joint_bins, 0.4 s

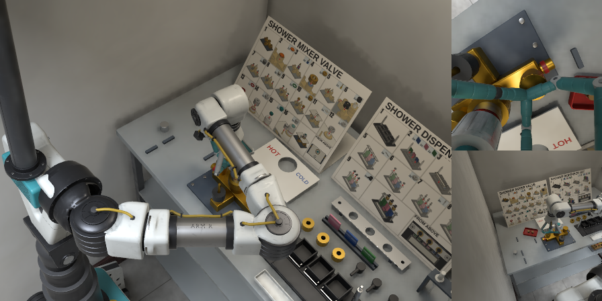R joints 94 47 -84 126 92 -94 53, 499 -132 59, 1 0 -100, 89 45 1, 0, tips 0 -4 165, 4 2 166, -4 2 166. Torso joints 286. Camera -202 -833 1417, 43 44 -79, 75 -66 4

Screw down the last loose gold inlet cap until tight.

128 116 128 125 128 127 138 21 128 128 128 128 128 128 128 128 128 128
